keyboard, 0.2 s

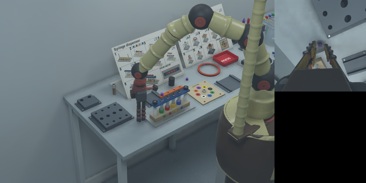R 5 1420 1719, 1 100 0, -24 0 97, 28. Base. Camera 1460, 0 59 81, 100 1 0

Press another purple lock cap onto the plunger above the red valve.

> a2 f10
